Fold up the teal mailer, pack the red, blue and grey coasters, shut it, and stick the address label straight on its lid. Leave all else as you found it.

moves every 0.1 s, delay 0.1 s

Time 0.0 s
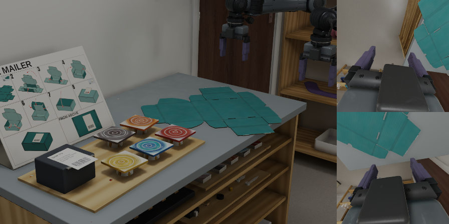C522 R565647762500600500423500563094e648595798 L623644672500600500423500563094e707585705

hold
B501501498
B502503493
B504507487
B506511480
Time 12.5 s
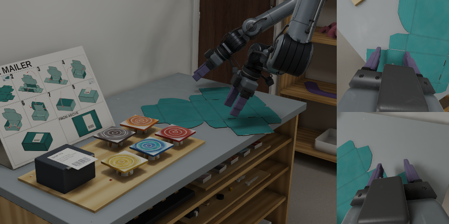C522 R526669763428569506515507599045e641579757 L551670670458591502485491598051e579597585

R501516500500500500460 L500515500500501500460
R501515500500500500469 L500514500501501500463
R501515500 L500515500
R501515500500501500500 L500515500500500500500
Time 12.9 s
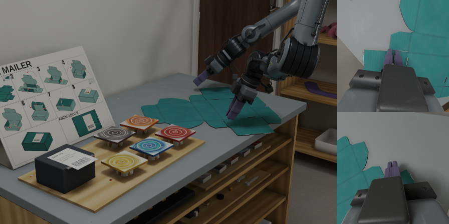C522 R527675763428569506514507599000e638581752 L551676670458591503485490598001e582598585

R501515500 L499511500
R502514501 L500508500
R505509501 L501507500
R510503503 L501505500
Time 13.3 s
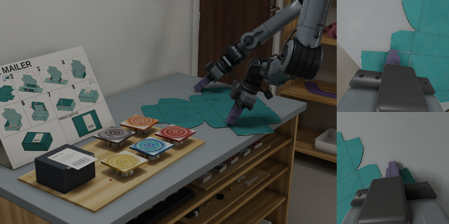C522 R527681763428569506515507599000e632582743 L551680670458591503485490598000e585600587

R523503506499502497500 L500502501500504500500
R536503508499504494500e538503543 L501502501500509500500
R542504508499504493500 L501502501500511500500
R543504506498504493500 L501502501500511500500
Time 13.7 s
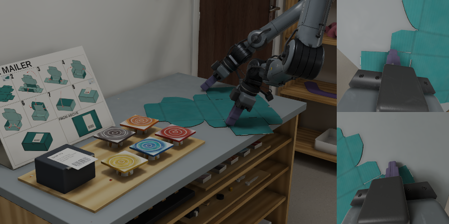C522 R537680765431572508519508598000e643584754 L551681670459591506494490599000e586599585

R542505504498504492500 L501502501500511500500
R542505503498503492500 L501502501500511500500
R540504501498503493500 L501502500500511500500
R539503500498503493500 L501502501500511500500
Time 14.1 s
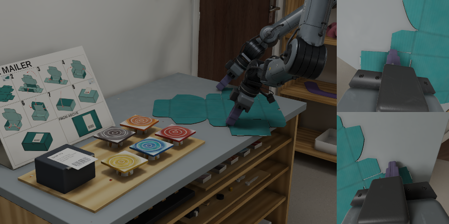C522 R553681766439578509525508597000e658583765 L551681671460591513510490599000e586598582

R538503497497503492500e522496514 L501502501500511500500
R537503496497503492500e520495513 L501502501500510500500
R535503495498503492500 L501502500500510500500
R535503494498503492500 L501502500500510500500
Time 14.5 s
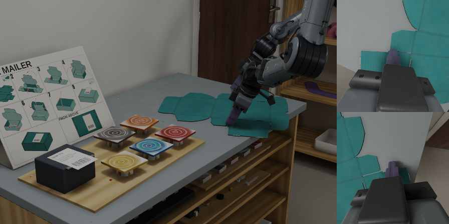C522 R568681765447584509530509595000e668582771 L551681671463591519526490596000e586596579

R534503493498503493500 L501502501500510500500
R532503492497503493500 L501502501500509500500
R532502491497503494500 L502502500500509500500
R530502490498503495500 L502502500500509500500
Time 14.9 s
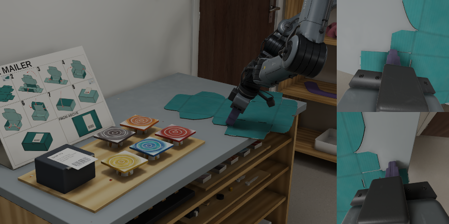C522 R583681761456590508536510593000e678581774 L551681672466591525541490591000e584594576

R528502490499504497500e516498503 L502502500500508500500
R527502489500506499500e517498503 L501502500500508500500
R527502489500507499500 L501502500500508499500
R525502489499507499500 L501502500500507499500
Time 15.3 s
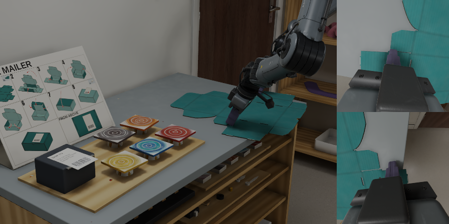C522 R592682757459590510543509590000e684580775 L551681672469591529550490586000e583593575

R522502489499507500500 L501502500500507500500
R521502490500506499500 L501502501500507500500
R520502489500506499500 L501502500499506500500
R519502489499506499500 L501502500500505500500
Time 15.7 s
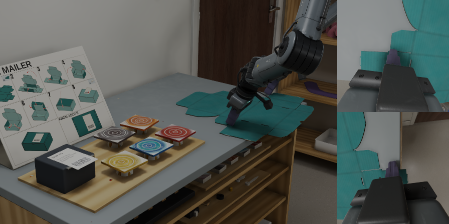C522 R601682753460591514552509585000e691581774 L551681672473591531559490580000e581592574

R517502490499505499500 L501502500500505500500
R515502490500504500500 L501502500500505500500
R514502491500504500500 L501502500500505500500
R513502492499504499500 L501502500500504500500
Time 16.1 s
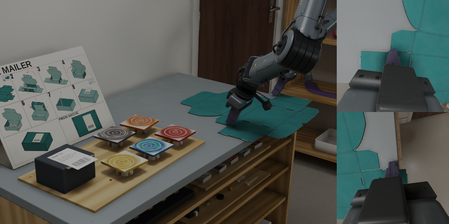C522 R607682749461590517558510581000e696581773 L552681672475591533565490576000e579591574

R508502495
R504502497 L501501500
L501495500
L501489500
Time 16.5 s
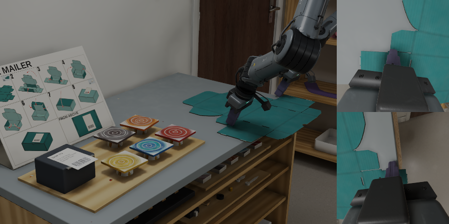C522 R609682748462591518560510579000e698582773 L552681672476591534567490574000e579591574

hold
L501497499
hold
L500500500
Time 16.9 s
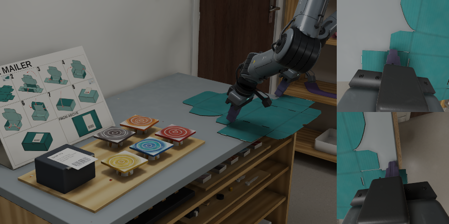C522 R609682748462591518560510579000e698582773 L552678672476591534567490574000e578590573

R501500499499500500500 L502499501500500501511
R495491503492499504500e505490508 L514489505501500503500
R487481508484498509500e510482514 L529481510503499505529
R482482511479498511500 L537486511505499507500
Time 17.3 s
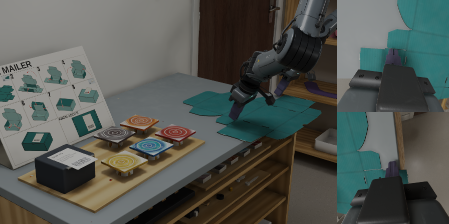C522 R607678749456589507558523578000e700578775 L558673675472589536567491574017e580590572

R482489507477498512500 L540496506505499509530e524509501
R480492505476498514500 L543500502505498510500e536514506
R479492508475498515500 L548500503506498511522e541516510
R478492508473497515500 L549500503506498512500e543515513
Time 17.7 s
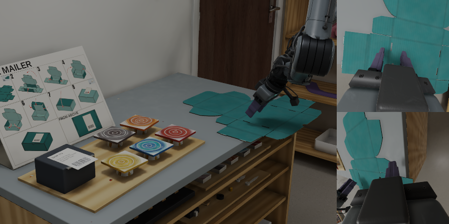C522 R599674752439575475548560565000e701576777 L577672677460581543566494575061e593594573

R477492508473497516500 L549500502505497512522
R479491508473498516500 L549499503506497512500
R480491508473498515500 L550500503506498512514
R481491508475498514500 L544505502505499510500
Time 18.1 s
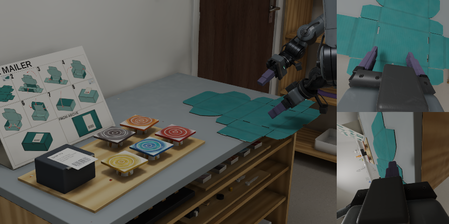C522 R591671756427547451530587539000e695580775 L596672677447570547564498576090e608598578

R483492507477498513500 L532514502504499507500
R485493507480498512500 L523519502503499505500
R491495505488499507500e469508486 L513518501
L505515500
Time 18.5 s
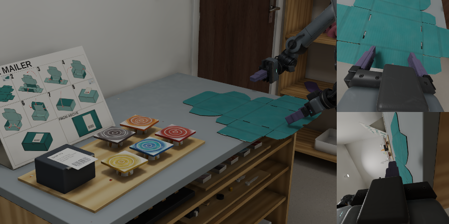C522 R584668759423515438512599510000e675587767 L610678678439562550563500577094e622600585

L501514501500500500500
R498501499 L499514501
R488502490 L497514501
R477504480 L496512502
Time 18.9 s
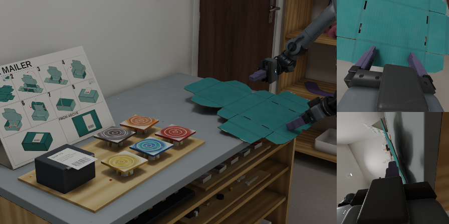C522 R583668758423514438511599509000e673588766 L610684678439561550563500577094e624601588

R471505476 L497507501
R470505476
R471505476
R473505477
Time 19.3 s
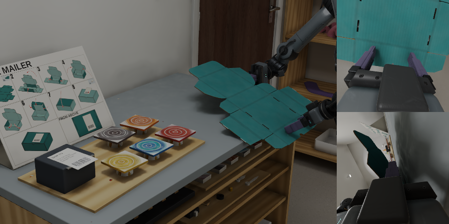C522 R570670748423514438511599508000e664590760 L609686678439561550563500577094e624602590

R484504486
R495501496
L500501501
hold
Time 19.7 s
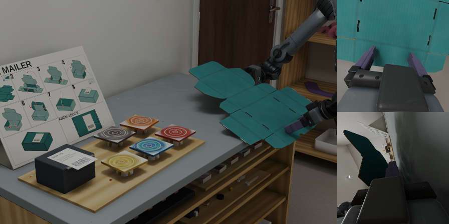C522 R565671744423514438511599509000e656591754 L609686678439562550563500577094e624602590

hold
hold
L502493499e497500498
L501485500
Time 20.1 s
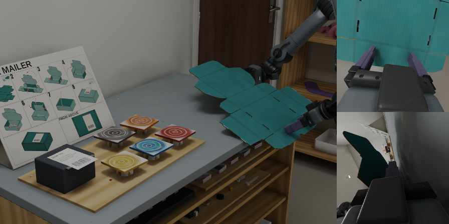C522 R565671744423514438511599509000e656591754 L609686678439562550563500577094e624602590

L490474507
L478467517
L467474526
L462487530
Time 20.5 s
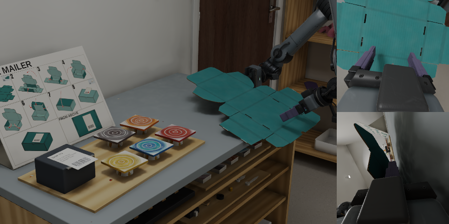C522 R565671743423514438511599508000e656591754 L601674685439562550563500577094e618602588

L464504529e481509519
L471515524e484508521
L483516513
L495512504
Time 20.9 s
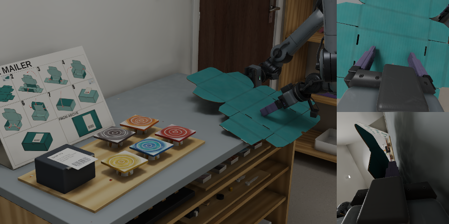C522 R565671744423514438511599509000e656591754 L589677695439561550563500577094e612605595

L500510499
R500498499 L501511499
R505489495500498500500
R511477491500496500500
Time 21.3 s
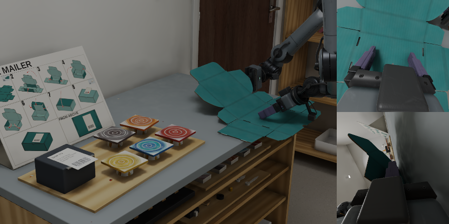C522 R565670743423514438511599508000e657591754 L588680695438561550563500577094e613605597

R517472488500494500500
R522471483500492500500 L501505498
R525473479501491499500
R527477477504490497500
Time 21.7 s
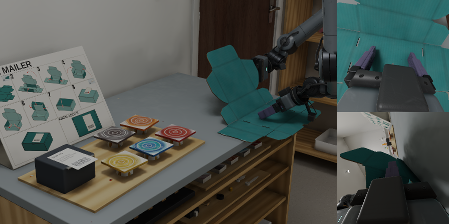C522 R574657736430515430510599511000e677586768 L588680696438561550563500577094e613605597

R529481475505490495500
R530483474506491495500
R530487473506494495500
R530491473506497495500
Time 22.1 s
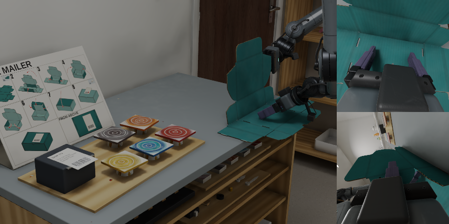C522 R585650726440526424515597521000e686581774 L588680696438561550563500577094e613605597

R530497473507499494500
R529503473507500494500
R529511474507500495500
R528518476507499495500
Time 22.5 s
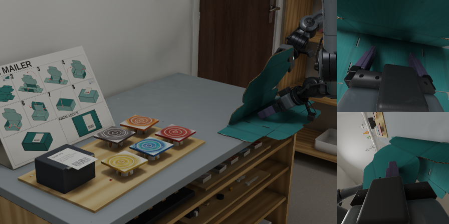C522 R597650714444539427524592531000e698578776 L588680696438561550563500577094e613605597

R512509490503499497500
R488490510496500502500
R471483525492500506500
R466489530491500507500
